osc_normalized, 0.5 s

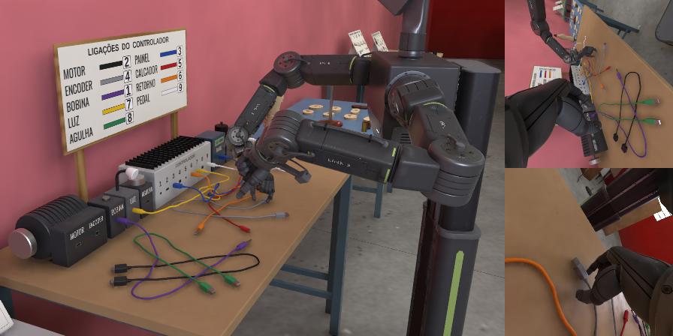R 426 -137 16, 6 25 -97, -94 33 2, 20, tips 12 16 104, 13 61 105, 5 36 61, -8 33 54, -19 34 48. L 452 370 242, 57 -5 -82, 9 100 0, 18, tips 12 -18 104, 13 -60 106, 6 -37 62, -8 -34 55, -18 -33 50. Base. Camera 386 1406 652, 4 -94 -33, -100 -5 2

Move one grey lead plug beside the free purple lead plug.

[-0.055, -0.154, 0.472, 0.000, 0.000, 0.000, 0.56, 0.001, 0.008, 0.001, 0.000, 0.000, 0.000, 0.000, 0.000, 0.000, 0.001, 0.001, 0.007, 0.006, -0.001, 0.007, -0.001, -0.002, 0.001, 0.000, 0.000, 0.000, 0.57, 0.000, 0.000, 0.000, 0.000, 0.000, 0.000, 0.000, 0.000, 0.000, 0.000, 0.000, 0.000, 0.000, 0.000, 0.000, 0.000, 0.000, 0.000]
